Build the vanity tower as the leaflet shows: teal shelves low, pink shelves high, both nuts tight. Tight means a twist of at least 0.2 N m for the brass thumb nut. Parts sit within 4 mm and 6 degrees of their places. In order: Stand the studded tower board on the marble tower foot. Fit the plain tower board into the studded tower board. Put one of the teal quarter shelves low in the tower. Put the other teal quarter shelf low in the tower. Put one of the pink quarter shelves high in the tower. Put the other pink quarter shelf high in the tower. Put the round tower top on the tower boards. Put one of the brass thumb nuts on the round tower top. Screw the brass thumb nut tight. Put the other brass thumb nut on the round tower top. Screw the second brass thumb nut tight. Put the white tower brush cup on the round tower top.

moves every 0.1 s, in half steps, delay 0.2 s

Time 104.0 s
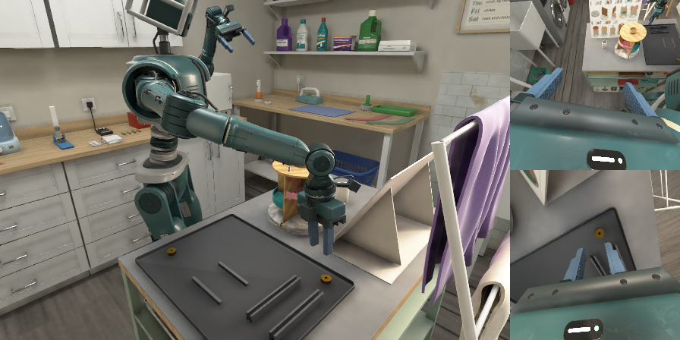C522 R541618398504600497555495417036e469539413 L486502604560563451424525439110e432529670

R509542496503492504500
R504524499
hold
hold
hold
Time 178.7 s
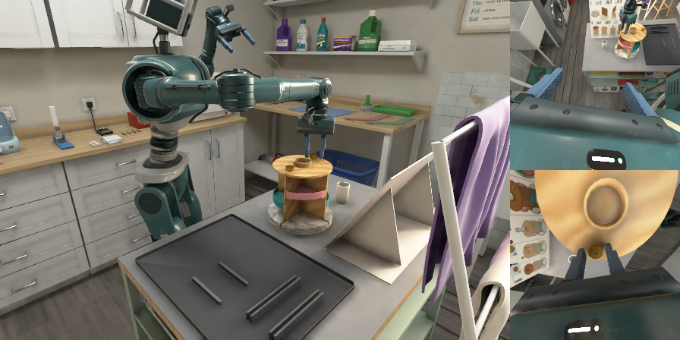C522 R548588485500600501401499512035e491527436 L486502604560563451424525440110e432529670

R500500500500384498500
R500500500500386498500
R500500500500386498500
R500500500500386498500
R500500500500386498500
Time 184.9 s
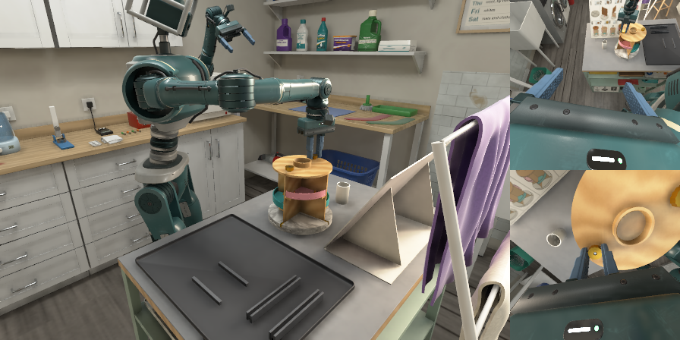C522 R548588485499600501406500466023e491528436 L486502604560563451424525440110e432529670

R500498500500504500500
hold
R500498500500506500500
R500498500500524500500
R500498502500544500500
R500498502500564500500
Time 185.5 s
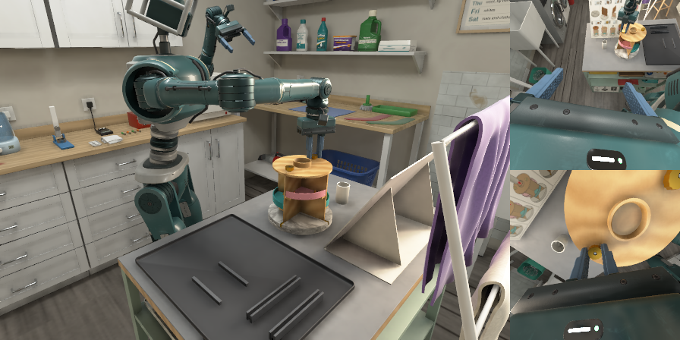C522 R548588485500600500403500475023e491528436 L486502604560563451424525440110e432529670

R500500500500576500500e498490498
R502500500500572500500
R502500500500558502500
R500500500502534502500
R500500500
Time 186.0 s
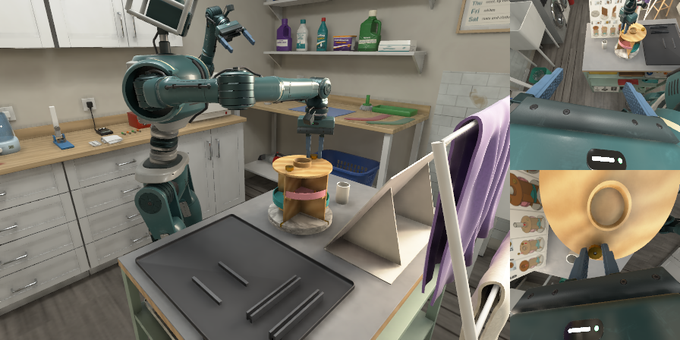C522 R548588485500600500405500531025e491526436 L486502604560563451424525439110e432529670

hold
hold
R502500500498498500514
R502500500500500500512
R500500500500500500500
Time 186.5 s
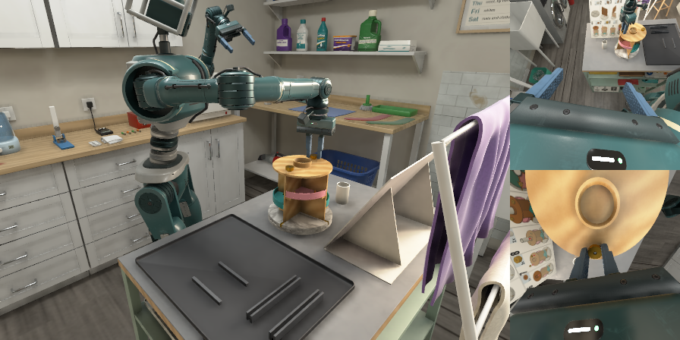C522 R548587485499600501409499540024e491526436 L486502604560563451424525440110e432529670

hold
R498500500500486500500
R500500500500464498500
R500500500500440498500
R500500500500420500500
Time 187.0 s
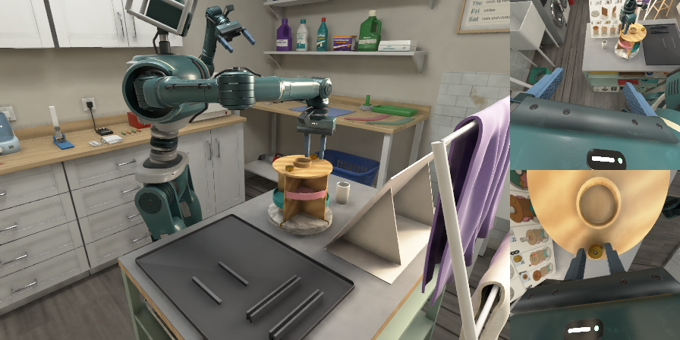C522 R548587485499600501406499534035e491527436 L486502604560563451424525439110e432529670

R500500500500410500500
R500502500500406498500
R500500500500412498500
R500500500500426500500
R500500500500450500500
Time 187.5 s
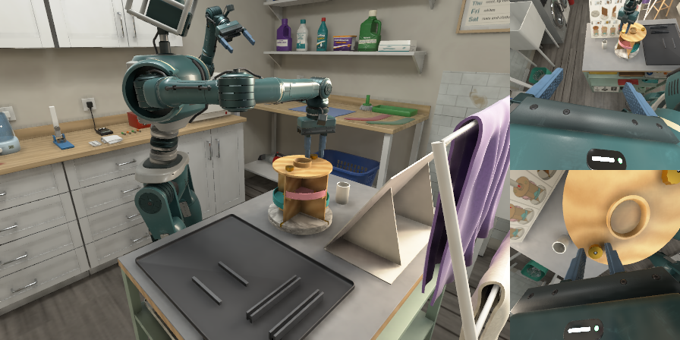C522 R548588485500600501408500461035e491528435 L486502604560563451424525440110e432529670

R500500500500478500500
hold
hold
R500500500500500500465
hold
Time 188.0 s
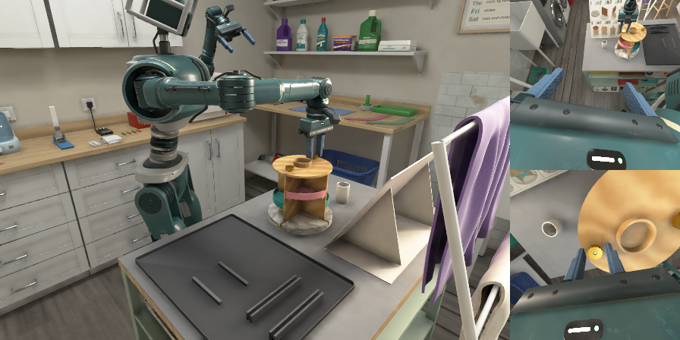C522 R548587485499600501424500435035e491528436 L486502604560563451424525440110e432529670

hold
hold
hold
hold
R500500500500524500500
R500500500500550500500
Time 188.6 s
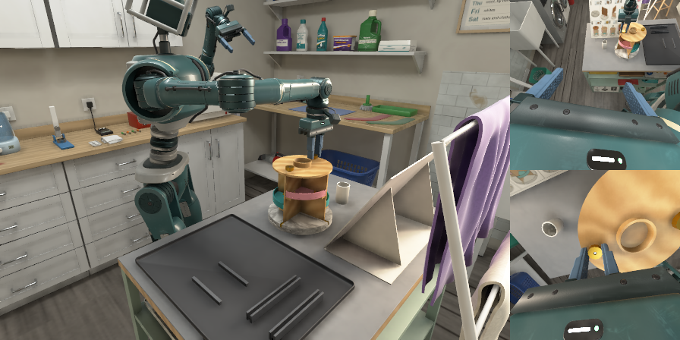C522 R548587485499600501424500435025e491528436 L486502604560563451424525440110e432529670

R500500500500574500500e498492498
R500500500500588500500
R500500500500592502500
R500500502500592502500
R500500502500582502500
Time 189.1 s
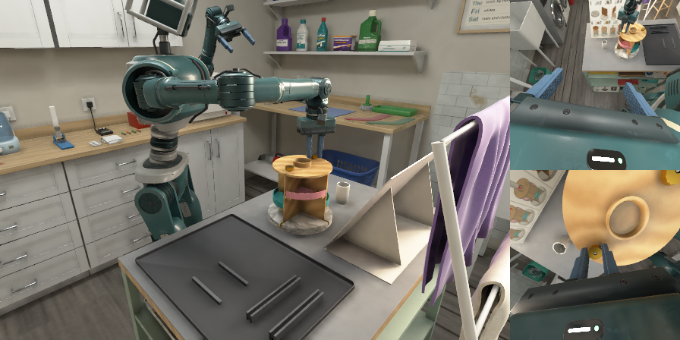C522 R548587485500600501400500494025e491527436 L486502604560563451424525440110e432529670

R500500500500566500500
R502500500500538500500
R502500500500514500500
hold
hold
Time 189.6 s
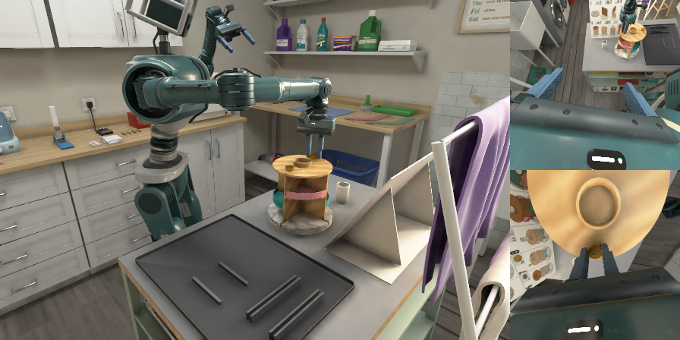C522 R548587485499600501408499540024e491527436 L486502604560563451424525440110e432529670

R500500500500500500514
R500500500500500500512
hold
hold
hold
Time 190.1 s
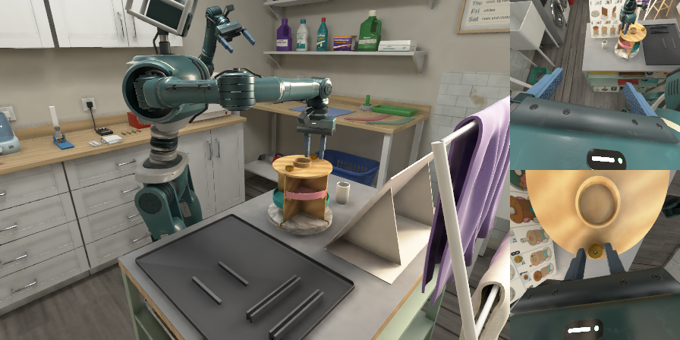C522 R548587485499600501408499540036e491527436 L486502604560563451424525440110e432529670

hold
R500490500
R500478500
R498464509500494498500
R495460524497486495537
R490468553492468491500
R489480578487452486500
R502492591482440483500
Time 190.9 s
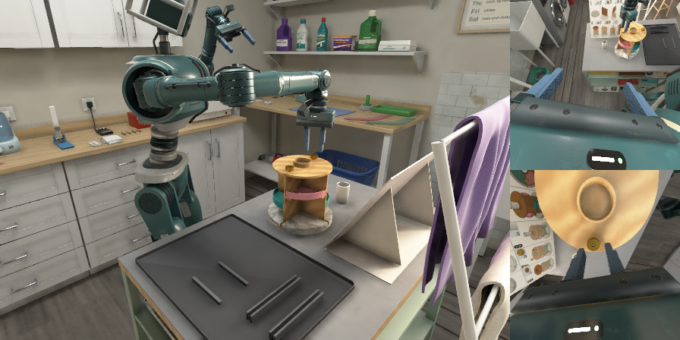C522 R547580489502600499406502534040e492523438 L486502604560563451424525440110e432529670

R522502589480434484500e531484573
R546522566477432486500
R565542540475432487500
R569568508473434487500
R567588488471434488500
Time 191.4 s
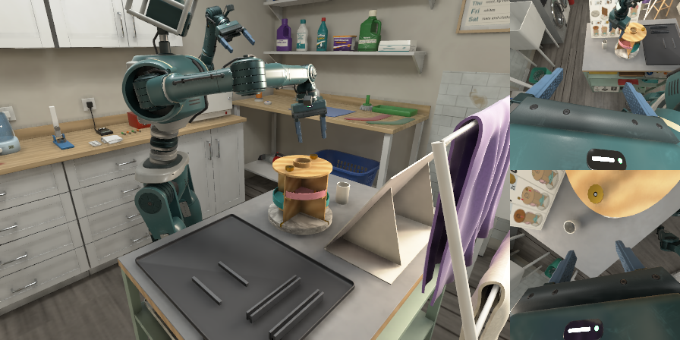C522 R553581509519597488404515476073e499522456 L486502604560563451424525439110e432529670

R565598477467436488500
R562600475465438491500
R556594474468448492500
R548582476474460495500
R533558481485476497500
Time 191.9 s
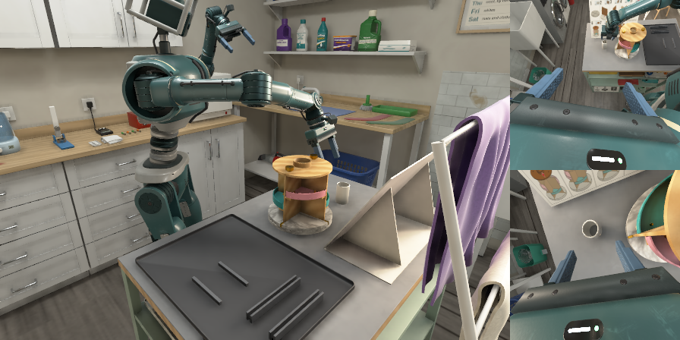C522 R569604506537590477435507424073e502533464 L486502604560563451424525439110e432529670

R520536488493490497500
R509518494498498498500
hold
hold
hold
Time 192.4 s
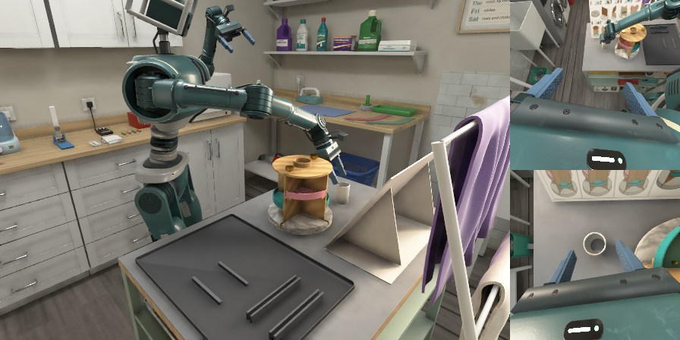C522 R576615503543587474448500415073e503539468 L486502604560563451424525439110e432529670

R504506497
R507514494
R511526494
R514534491498500500500
R518540490
R518540488
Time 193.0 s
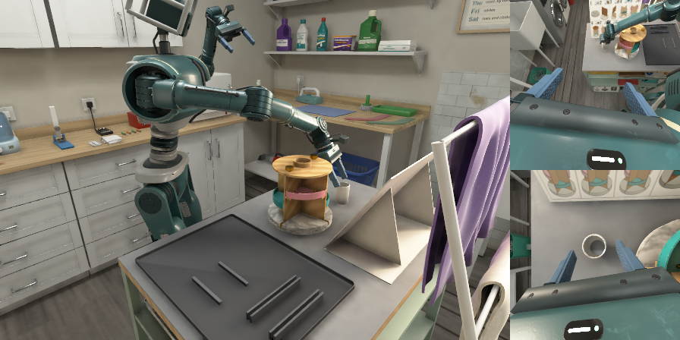C522 R578619502542587474448500415073e502543470 L486502604560563451424525440110e432529670

R514534491
R511522494500500500500
R505510497
hold
hold
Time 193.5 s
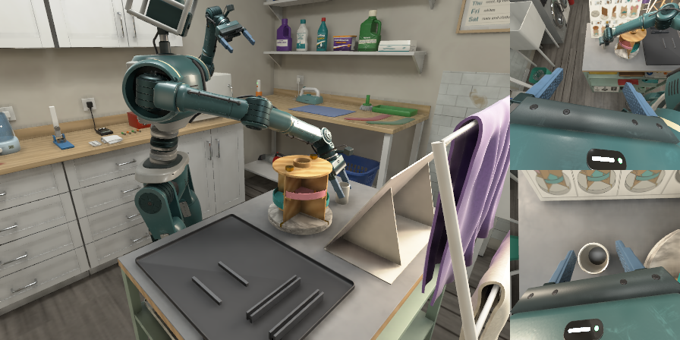C522 R581627499542587474448499415073e502549475 L486502604560563451424525440110e432529670

R502500500500500500460
R502500500500500500460
R500500500500500500460
R498500500500500500460
R500500500500500500460
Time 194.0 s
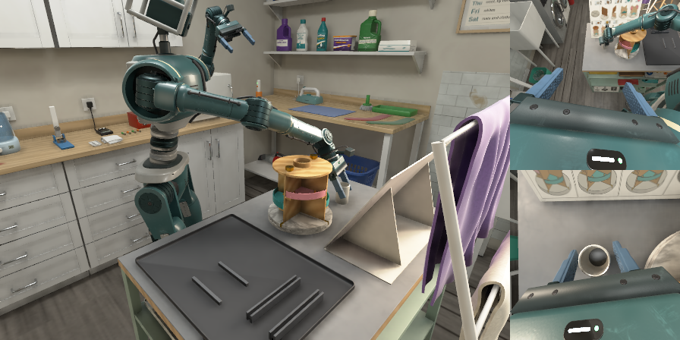C522 R581628499542587474448499415054e502549475 L486502604560563451424525439110e432529670

R500500500500500500490
R500500500500500500490
R500500500500500500490
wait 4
R500490500
R500474500
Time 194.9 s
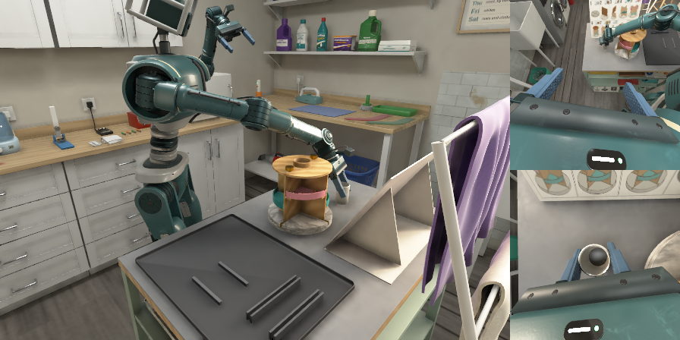C522 R581628499542587474448499415045e502549475 L486502604560563451424525440110e432529670

R495446497500502500500
R489422494500504500500
R481404486500508502500e503432456
R476394482500512502500e501426457
R471386479500514502500e494422458
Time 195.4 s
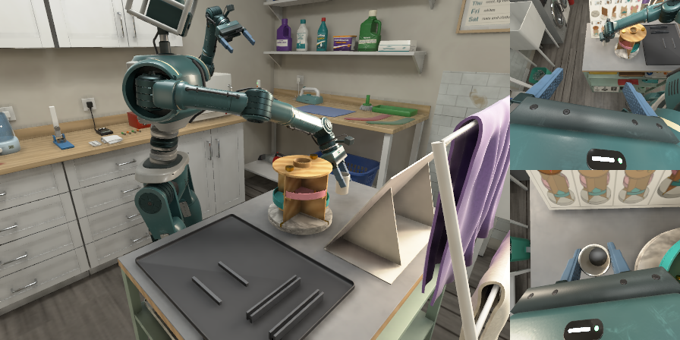C522 R579612498541587472445499416045e503538467 L486502604560563451424525440110e432529670

R469384480500514502500
R469384478500514502500
R469388478500514500500
R462398473500514500500
R450416465500516502500
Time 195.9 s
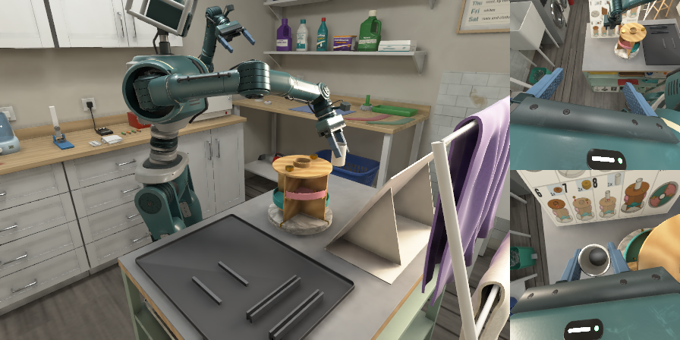C522 R572583492537587468436500424045e499520457 L486502604560563451424525440110e432529670

R431444453500516502500
R417472441498514500500
R407492433498514500500
R404500432498514500500
R415508442500512502500e454494434
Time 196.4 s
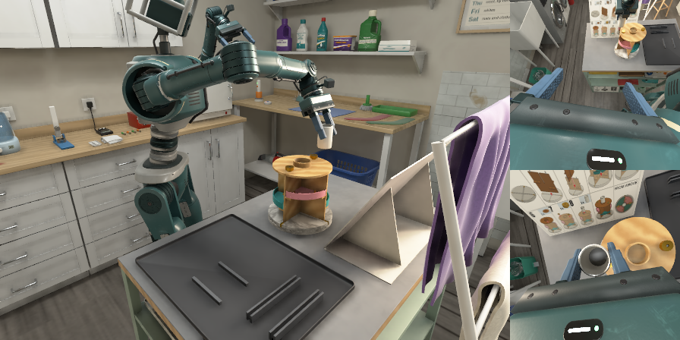C522 R553569480534587463426500432045e490511440 L486502604560563451424525440110e432529670

R434516454500510502500e464498452
R459520472
R483518487
R495512497500502500500
hold
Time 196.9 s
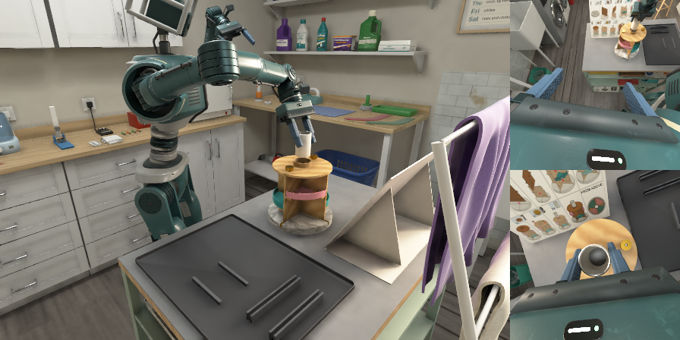C522 R539573469531587461422499437045e482511428 L486502604560563451424525440110e432529670

R500500500
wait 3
R500502500
R500506500
R500510498
R502512498498502500500
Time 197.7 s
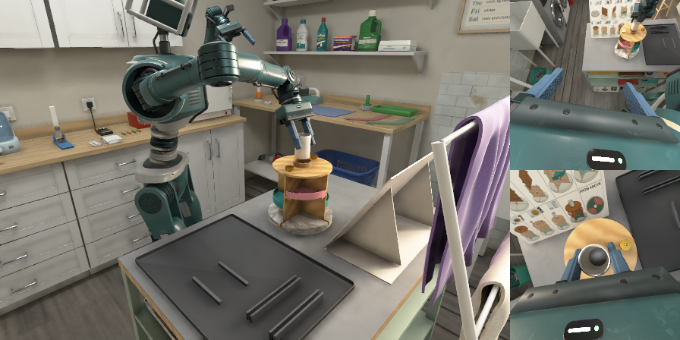C522 R539574469531587461422499438045e482512428 L486502604560563451424525440110e432529670

R502512498
R500512500
R500510500
R500508500
hold
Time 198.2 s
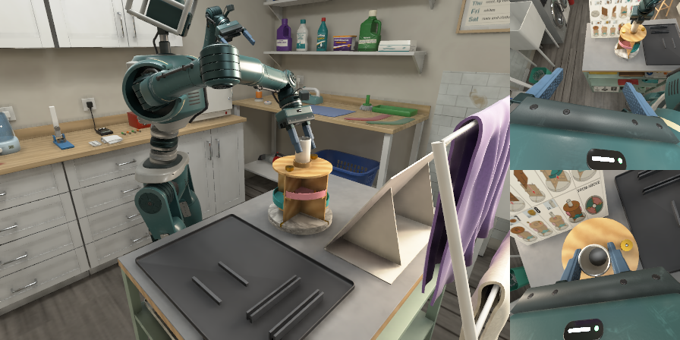C522 R539577469530586460421499439045e483513429 L486502604560563451424525439110e432529670

R500502500
hold
hold
R500504500
R500510500
R500512500
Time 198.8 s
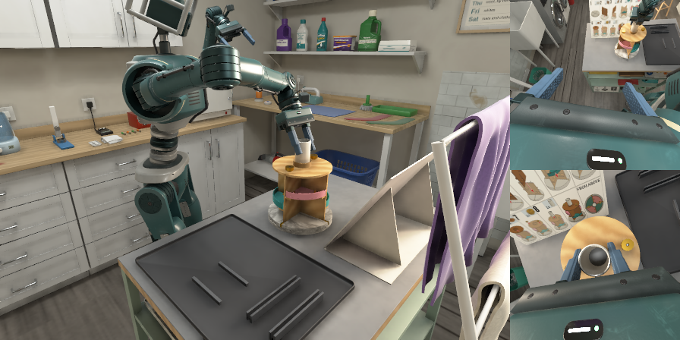C522 R539578469530586460421499439045e483513429 L486502604560563451424525440110e432529670

R500510500
R500506500
hold
hold
R500504500500500502527
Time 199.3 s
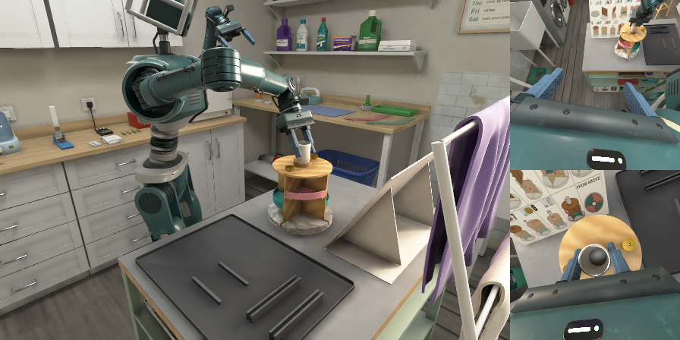C522 R539580469530586460421499439045e483514429 L486502604560563451424525439110e432529670

hold
hold
hold
hold
hold
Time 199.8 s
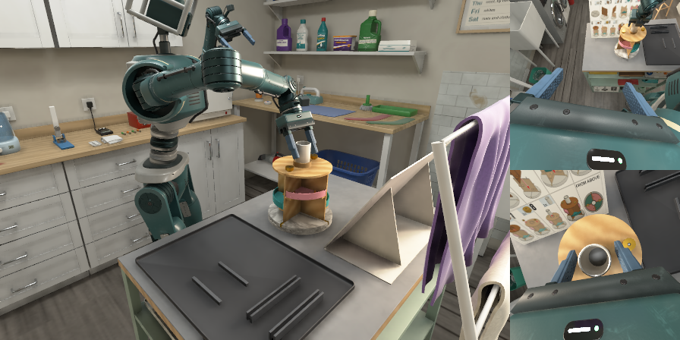C522 R539580469529587460421498439072e483515429 L486502604560563451424525440110e432529670

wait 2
R496492503
R493482507
R489468515
R484456520
R480446522
R480438524
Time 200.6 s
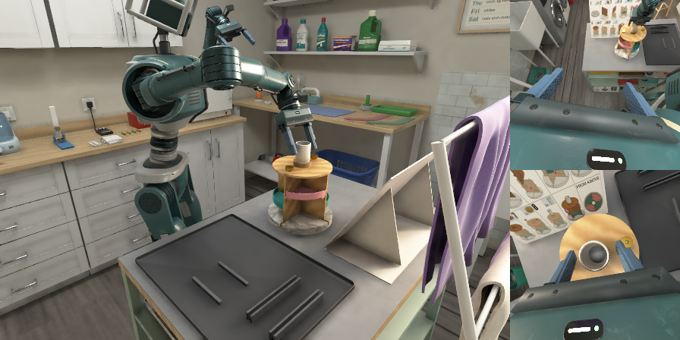C522 R537575471530587460421499439072e483512430 L486502604560563451424525440110e432529670

R482438524e495464513
R484440520
R489454515
R494470509
R497486505
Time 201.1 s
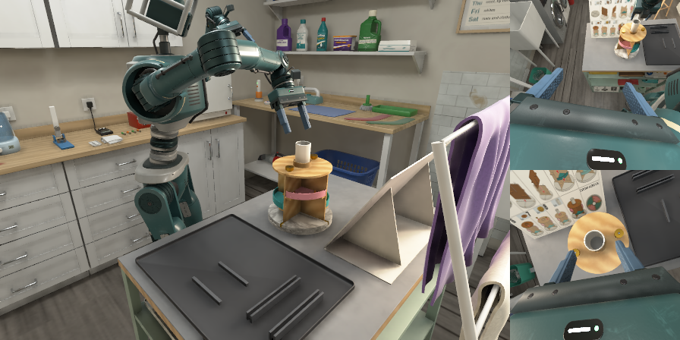C522 R532560477530587460421499439072e482504432 L486502604560563451424525440110e431528670

hold
R500500500
hold
hold
hold
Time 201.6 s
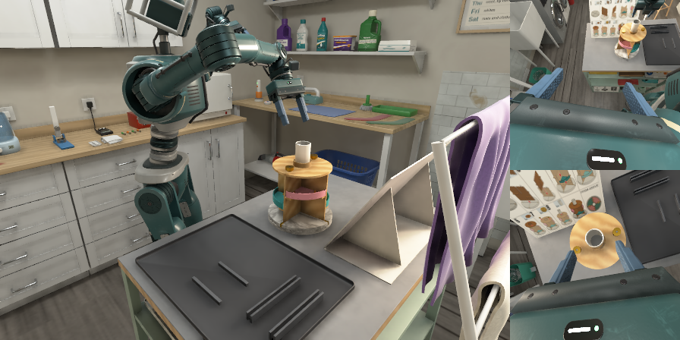C522 R532557478529587460421498439072e482503433 L486502604560563451424525440110e432529670

hold
hold
hold
hold
hold
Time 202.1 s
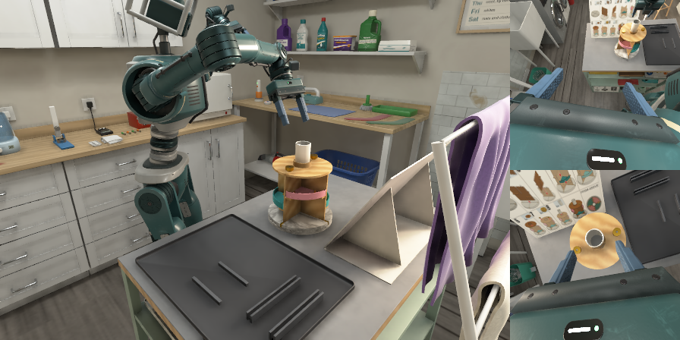C522 R532557478529587460421498439072e482503433 L486502604560563451424525440110e432529670

done
